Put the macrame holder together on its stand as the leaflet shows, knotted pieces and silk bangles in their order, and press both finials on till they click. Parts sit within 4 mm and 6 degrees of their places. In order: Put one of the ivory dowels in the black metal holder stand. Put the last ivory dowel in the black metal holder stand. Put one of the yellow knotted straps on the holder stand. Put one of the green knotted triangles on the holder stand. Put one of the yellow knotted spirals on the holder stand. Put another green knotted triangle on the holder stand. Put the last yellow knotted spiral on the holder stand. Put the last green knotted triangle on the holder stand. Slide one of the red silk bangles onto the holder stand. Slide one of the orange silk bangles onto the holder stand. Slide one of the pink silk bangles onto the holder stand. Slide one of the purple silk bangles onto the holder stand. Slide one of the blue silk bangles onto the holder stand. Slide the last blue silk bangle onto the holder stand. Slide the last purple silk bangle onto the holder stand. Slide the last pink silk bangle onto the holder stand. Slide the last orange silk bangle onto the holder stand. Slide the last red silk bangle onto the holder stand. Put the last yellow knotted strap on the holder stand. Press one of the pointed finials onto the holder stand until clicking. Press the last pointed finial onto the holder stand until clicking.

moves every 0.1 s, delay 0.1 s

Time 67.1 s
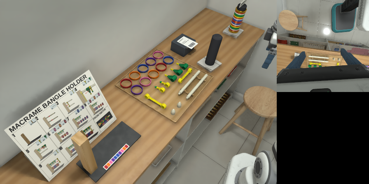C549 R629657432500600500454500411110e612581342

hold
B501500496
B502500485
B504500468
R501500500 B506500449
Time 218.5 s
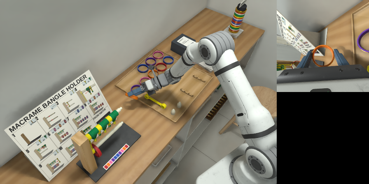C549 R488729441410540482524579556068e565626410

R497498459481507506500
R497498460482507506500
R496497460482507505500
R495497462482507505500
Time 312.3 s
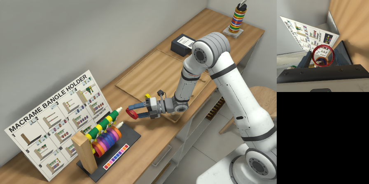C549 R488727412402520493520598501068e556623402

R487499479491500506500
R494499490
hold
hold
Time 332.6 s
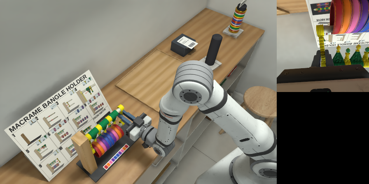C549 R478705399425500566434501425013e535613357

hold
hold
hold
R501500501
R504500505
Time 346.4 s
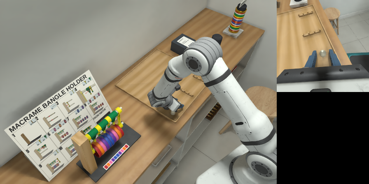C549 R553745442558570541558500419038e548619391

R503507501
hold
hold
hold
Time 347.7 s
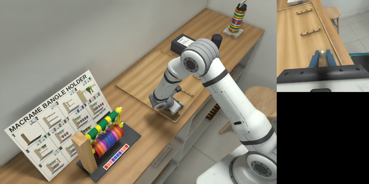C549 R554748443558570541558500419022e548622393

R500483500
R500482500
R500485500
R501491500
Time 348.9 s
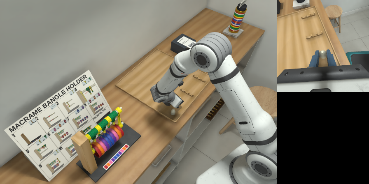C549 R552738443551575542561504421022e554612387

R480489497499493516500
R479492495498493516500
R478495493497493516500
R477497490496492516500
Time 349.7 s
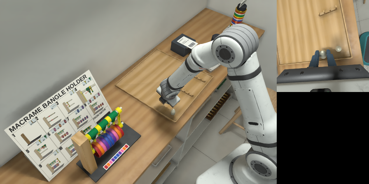C549 R533733437503591542568529433022e565599379

R473501484493493515500
R474501484492493514500
R476500486493494513500
R476500484492494512500
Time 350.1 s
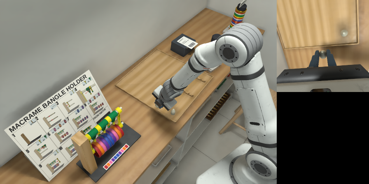C549 R522733430479592533567538436022e566598378

R475500482490493512500
R473499481488493512500
R473499481488493511500
R472497481488493511500
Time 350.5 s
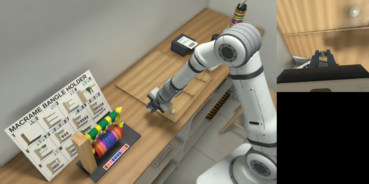C549 R511733423461590518566541437022e566599380

R472496482488493511500
R474496482487492511500
R474495482487492511500
R474495482487492510500
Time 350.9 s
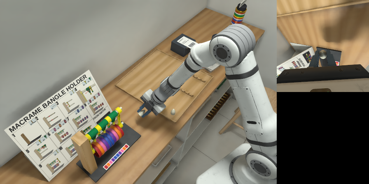C549 R500732415446584498566541437022e564602383

R474494482487492509500
R476494482486492508500
R477493482486493508500
R481494485488494507500
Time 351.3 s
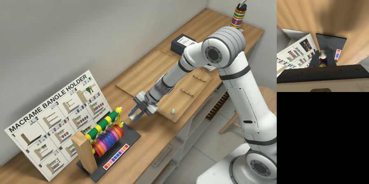C549 R489730408437574476568537437022e560607387

R487496489492495505500
R493497494495497503500
hold
hold
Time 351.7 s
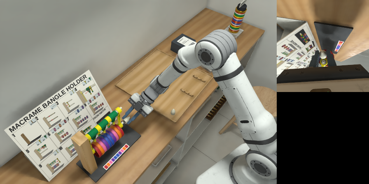C549 R483728403434565462570534438022e556611389

hold
R501497498
R501493497501500500500
R499490494501499501500
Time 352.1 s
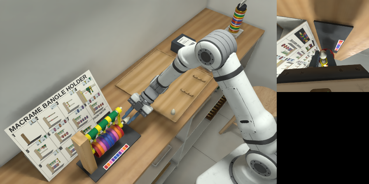C549 R483727403434565462570534437022e556611389

R498490493
R497494493
R497498495
R496500495
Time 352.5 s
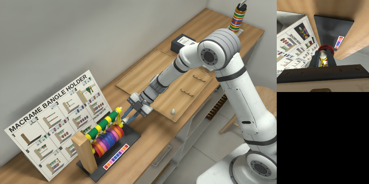C549 R482724400434564462570535438022e557608386

R496500496
hold
hold
hold
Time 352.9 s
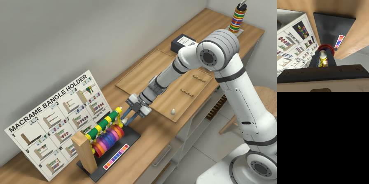C549 R481724399434564462570535438022e556608385

R499500497
R498500495500501500500
R498500494
R498499495
R497499497
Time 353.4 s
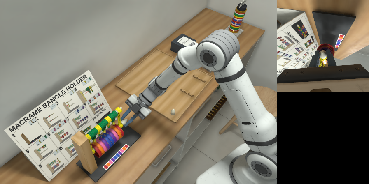C549 R480724397434565462570535438022e556608385

R497500497
hold
hold
hold
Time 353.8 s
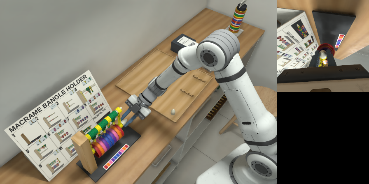C549 R480724397434565462570535438022e556608384

R498500498
R499500499500499500515
R499500499500500500514
hold
hold
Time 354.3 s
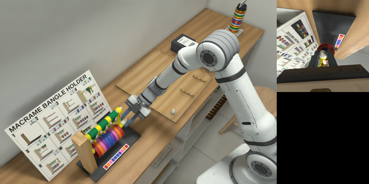C549 R480724397434565462570535438030e556608384

hold
hold
R507494504
R514488508501500500500
R521485511505500498500
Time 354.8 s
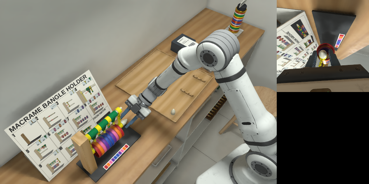C549 R480724397434565462570535438036e557607384

R525489513509501496500
R525497512513502494500
R523505510515503492500
R521509509516503491500
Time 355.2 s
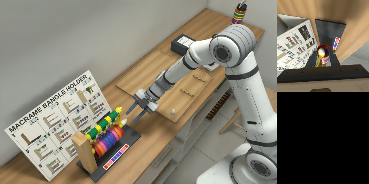C549 R491719402437572471571539441036e564600381

R521511509516503491500
R523511509516502490500
R524511509516502490500
R524511510516503489500
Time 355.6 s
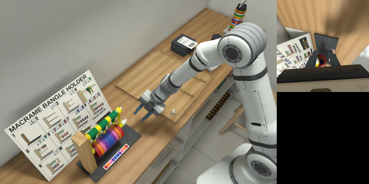C549 R500723406446584492574542447036e568596375

R525511511515503489505
R525510511515502489500
R525509511514502488500
R525508511514502488497
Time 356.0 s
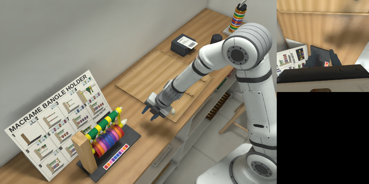C549 R510728411460591513579541454041e568594371

R524508512514502488500
R525508511513502487500
R525507511512502486500
R524506511512502485500
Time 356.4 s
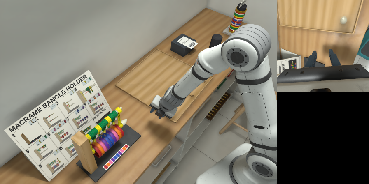C549 R520731416477592531584535459038e567594370

R523506511512502485500
R522505511511502485500
R522503511511503485500
R521503511511503485500
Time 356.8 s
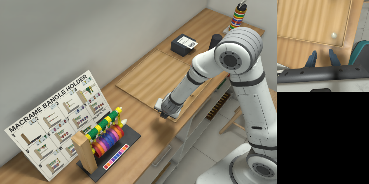C549 R530733420498588547590523462038e562596370

R519504511511502485500
R517505511510502485500
R515505511509502485500
R511504509507502488500
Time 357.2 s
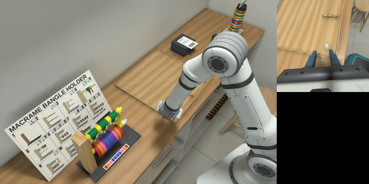C549 R539735425518579559592508461038e555601372

R508504506505502492500
R505502503503501496500
hold
hold
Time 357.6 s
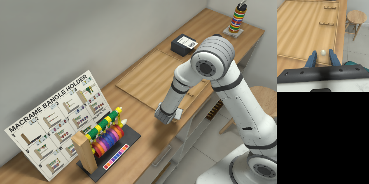C549 R542737427529571564591500459038e550606374

R500504501
R501510503
R502517506
R504521508
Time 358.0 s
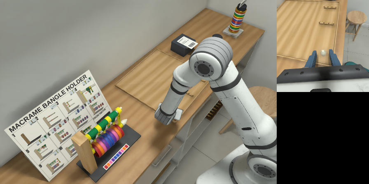C549 R543738428529571564591500459038e548608375

R504521508501500500500
R503518506
R501512504
R501506503
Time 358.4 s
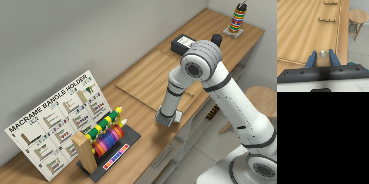C549 R544747431529570565591500459038e544615381

R501502501
hold
hold
R500500500500500500462
hold
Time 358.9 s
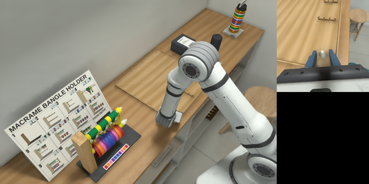C549 R544749432529570565591500459038e544616382

hold
hold
hold
hold
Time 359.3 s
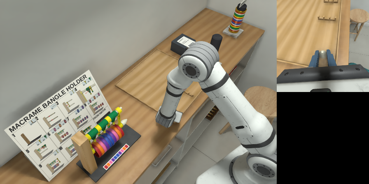C549 R544749432529570565591500459022e544616382

R500499500
R500495500
R500490500
R500485500
R500483500
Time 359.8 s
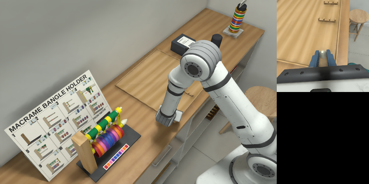C549 R544746432529570565591500459022e545615381

R500484500
R501488499
R500493500
hold
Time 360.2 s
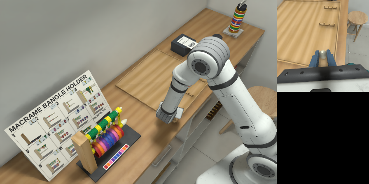C549 R544740432529570565591500459022e549610379

hold
hold
R498498499498499503500
R494495498496499506500
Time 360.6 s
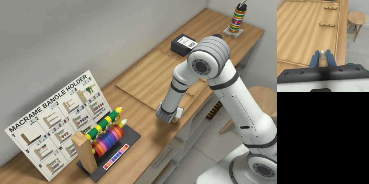C549 R544740432529571565591500459022e549609378

R489491496494498509500
R485490495492497512500
R482488495491496514500
R481488495491496515500
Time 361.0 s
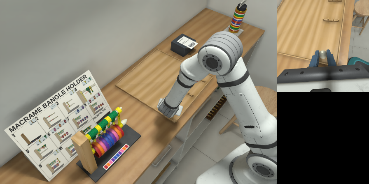C549 R539736430516580558592510462022e555604376

R480488495491496515500
R479488494490497515500
R479487494490497515500
R479486493491496515500
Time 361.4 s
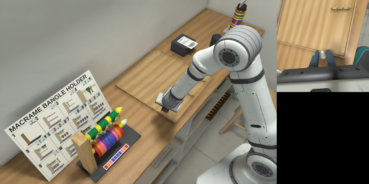C549 R530731428495588547590525464022e564597373

R479486493491496514500
R478485493490496514500
R478484493490496515500
R478484493490496515500
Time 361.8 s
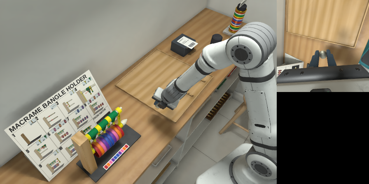C549 R521725425474590535585538465022e570593371

R477483492490496514500
R477483491490496514500
R477483491489496514500
R477482491489496514500
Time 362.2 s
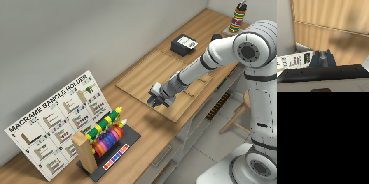C549 R512718422454586520578550463022e575591371

R476482490489496513500
R476482488489496513500
R475482487489495513500
R475482486489495514500
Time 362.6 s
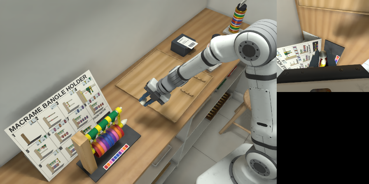C549 R502711417437578504570558458022e576591372

R475482485488495514500
R476482484488495513500
R475483482488495512500
R473485479489495512500
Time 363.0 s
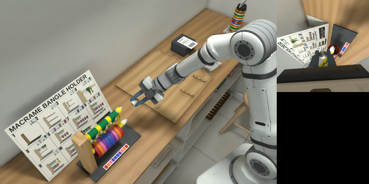C549 R491703411424564487561563453022e574593374

R476489480491496509500
R482492484494497506500
R491496491
hold
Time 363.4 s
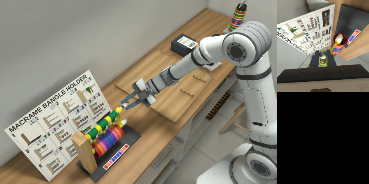C549 R482699404418553476557565449022e570595375

R500500500500500501500
R501500500
hold
hold
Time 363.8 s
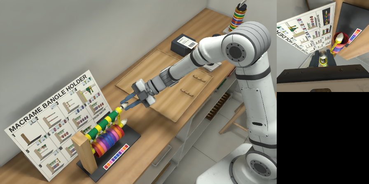C549 R482699403418552476556565449022e569595376

R501497498
R502494496500500499500
R502492494
R501492493
R498495493
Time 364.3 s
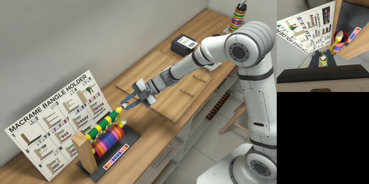C549 R482697402418552476556565449022e571594374

R497498495
R496500495
R497500496
R497500496
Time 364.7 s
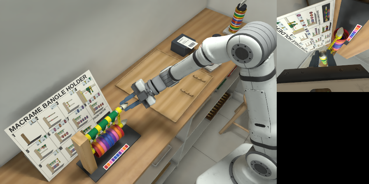C549 R482696400418553476557565449022e571593372

R497500496
hold
hold
hold
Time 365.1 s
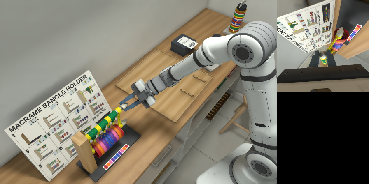C549 R482696400418553477556565449022e571593371

R499501499
R501502503
R501505507
R501508511
R499509510
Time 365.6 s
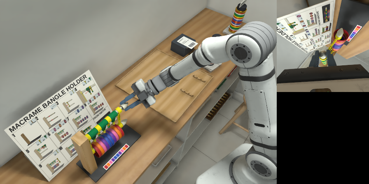C549 R482697401418553476557565449022e571594373

R497508506
R498504503
R499501501500501500500
hold
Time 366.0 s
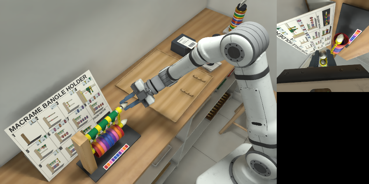C549 R481700404418552476557565449022e569596376

hold
R502496498
R504493495
R504490492500499500500
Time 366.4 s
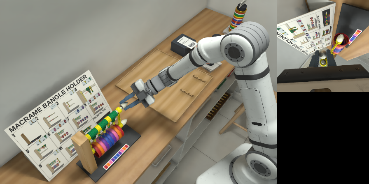C549 R481700404418552476556564448022e569596376

R502490491
R499494492
R498497494
R497500496
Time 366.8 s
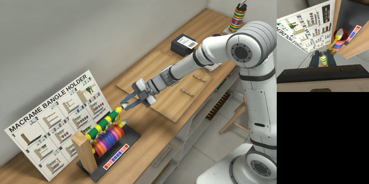C549 R482696401418553476557564449022e571593372

R496500496
hold
hold
hold
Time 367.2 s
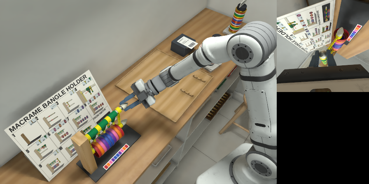C549 R481696400418553476556564449022e571593372

R500501500
R501502503
R501505507
R501507510
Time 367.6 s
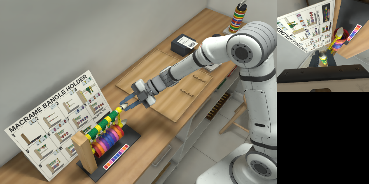C549 R482696400418553476557564449022e571593372

R500508509
R498507506
R498504503
hold
